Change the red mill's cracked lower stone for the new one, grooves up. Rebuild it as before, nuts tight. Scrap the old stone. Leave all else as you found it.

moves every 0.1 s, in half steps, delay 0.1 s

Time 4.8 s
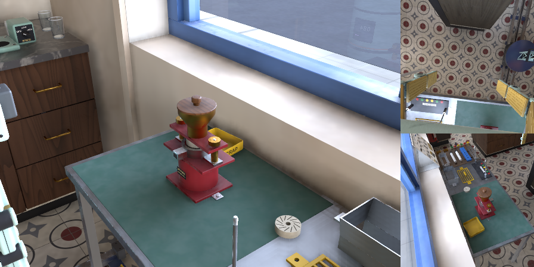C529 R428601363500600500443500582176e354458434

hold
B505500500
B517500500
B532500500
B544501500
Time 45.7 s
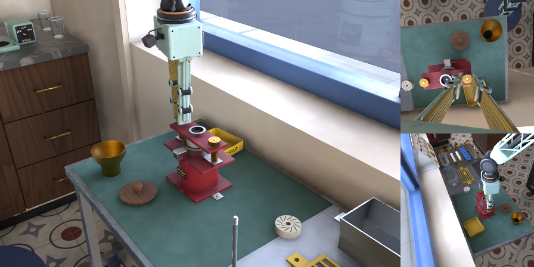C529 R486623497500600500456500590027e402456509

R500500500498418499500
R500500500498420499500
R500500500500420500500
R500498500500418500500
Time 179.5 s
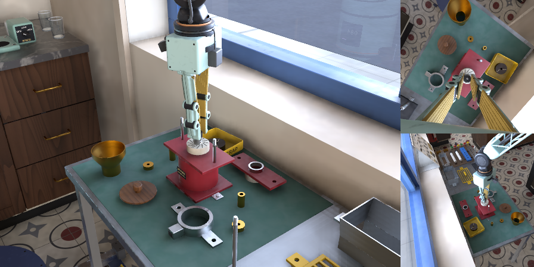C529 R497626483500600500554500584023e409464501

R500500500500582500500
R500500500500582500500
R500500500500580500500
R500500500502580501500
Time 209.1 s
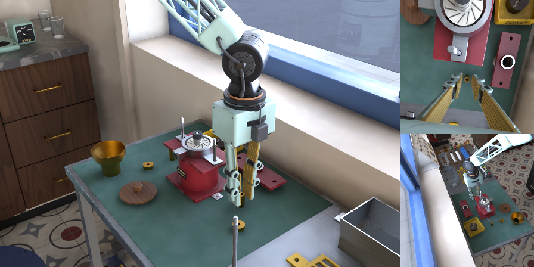C529 R522658458500600500581500558030e434499483

hold
hold
R500500500500500500470
hold
hold
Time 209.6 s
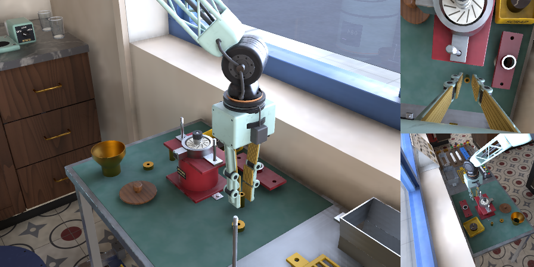C529 R522659457500600500581500558030e434500483

hold
hold
hold
hold
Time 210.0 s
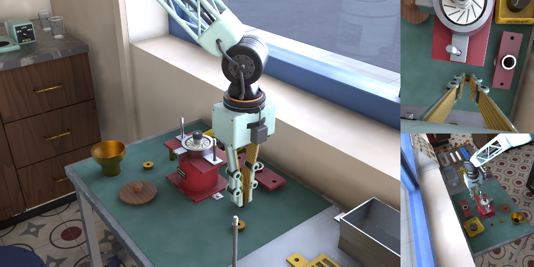C529 R522659457500600500581500558017e434500483

hold
R500478500
R500452500
R497410501
R495386504
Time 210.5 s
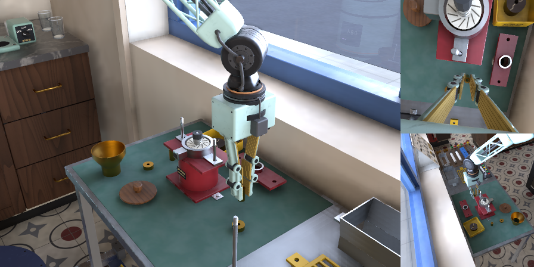C529 R522652457501600500581500558017e433497484

R485370510
R474370518
R459380530
R446396539
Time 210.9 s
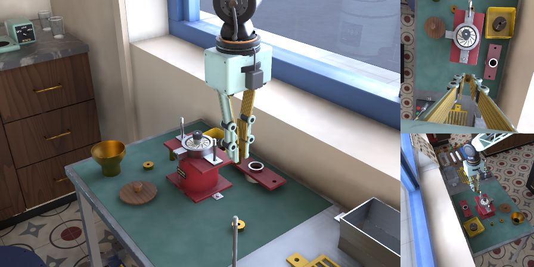C529 R519625460502600499581499558017e422481488

R441430541
R448466535
R468504521
R485524510
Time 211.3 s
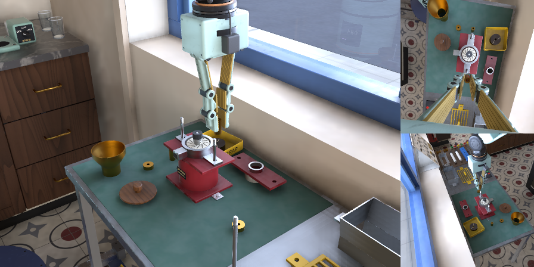C529 R508612468502600499581499558017e410465494

R496532503
R500526500
R500512500
R500506500
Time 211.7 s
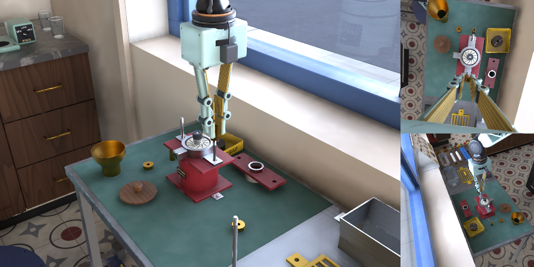C529 R507618468500600500581500558017e412467493

hold
hold
R500514500
R500530500
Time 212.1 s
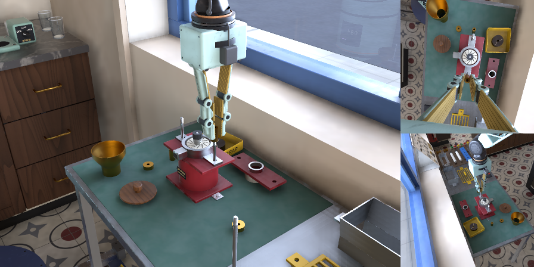C529 R507618469500600500581500558017e412467493

R500546500
R500550500
R500544500
R500534500
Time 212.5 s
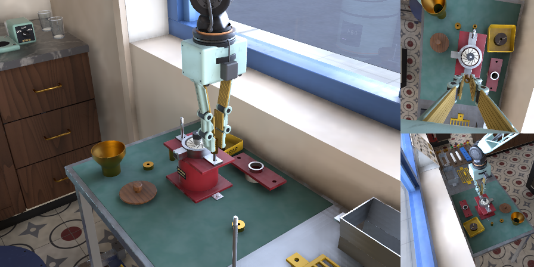C529 R507628468500600500581500558017e415471492

R500520500
R500512500500500500513
hold
R500502500
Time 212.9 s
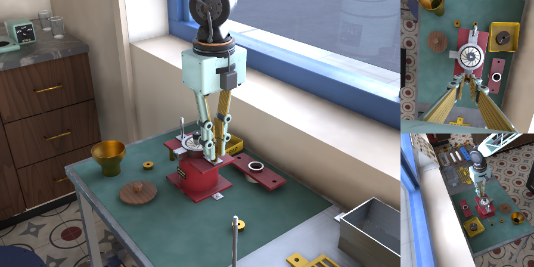C529 R507632469500600500581500558017e417474492

hold
hold
hold
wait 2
R500478500
